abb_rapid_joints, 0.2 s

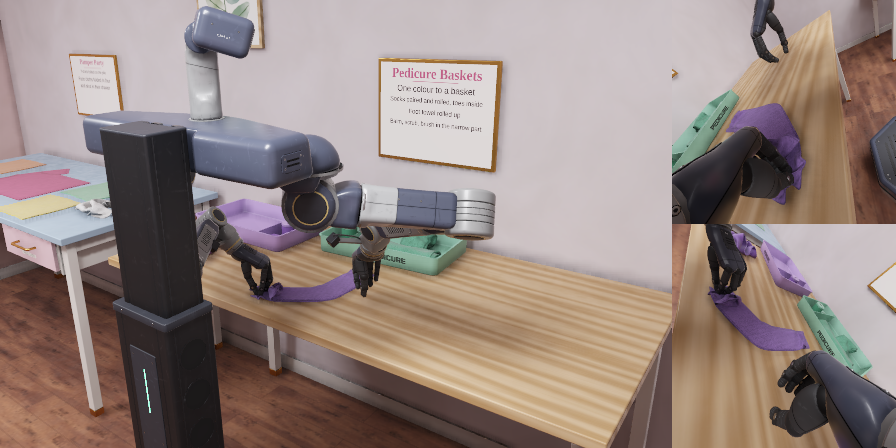R joints 49 82 -116 111 51 -36 34, 422 -83 87, 0 0 -100, 68 73 0, 28, tips 15 25 125, 21 68 125, 4 69 125, -13 69 121, -28 71 109. L joints 16 0 16 102 42 -100 -79, 362 235 16, 1 -8 -100, -55 83 -7, 0, tips 14 -40 125, 17 -51 125, 4 -51 125, -13 -47 122, -28 -49 109. Torso joints 609. Base. Camera -741 -921 751, 74 59 -32, 61 -79 -2
T_ROB_R: MoveAbsJ [48.6,81.5,-115.8,110.8,51.3,-36.0,33.7], vmax, fine, tool0;
T_ROB_R: g_MoveTo 28.3;
T_ROB_R: Set_thumb [14.8,25.2,124.6];
T_ROB_R: Set_index [20.8,68.4,125.0];
T_ROB_R: Set_middle [3.8,68.6,125.3];
T_ROB_R: Set_ring [-12.7,69.1,121.2];
T_ROB_R: Set_little [-27.7,70.9,109.3];
T_ROB_L: MoveAbsJ [16.4,0.4,15.7,102.3,41.6,-100.2,-79.2], vmax, fine, tool0;
T_ROB_L: g_MoveTo 0.0;
T_ROB_L: Set_thumb [13.8,-40.1,124.9];
T_ROB_L: Set_index [16.6,-51.1,125.5];
T_ROB_L: Set_middle [4.0,-51.3,125.3];
T_ROB_L: Set_ring [-12.8,-47.0,122.0];
T_ROB_L: Set_little [-27.5,-49.2,109.2];
Set_torso [609.3];
Set_base [0.0,0.0,0.0];

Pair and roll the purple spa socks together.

T_ROB_R: MoveAbsJ [48.6,81.5,-115.8,110.9,51.3,-36.0,33.7], vmax, fine, tool0;
T_ROB_R: g_MoveTo 28.8;
T_ROB_R: Set_thumb [14.8,25.2,124.7];
T_ROB_R: Set_index [20.8,68.3,125.0];
T_ROB_R: Set_middle [3.7,68.9,125.3];
T_ROB_R: Set_little [-27.6,70.6,109.3];
T_ROB_L: MoveAbsJ [15.9,0.6,15.2,103.2,40.8,-100.6,-77.9], vmax, fine, tool0;
T_ROB_L: Set_thumb [18.2,-66.2,113.6];
T_ROB_L: Set_index [19.1,-36.7,119.6];
T_ROB_L: Set_middle [4.6,-44.6,122.1];
T_ROB_L: Set_ring [-12.8,-47.7,122.0];
T_ROB_L: Set_little [-27.7,-49.9,109.2];
Set_base [-0.1,0.0,0.0];
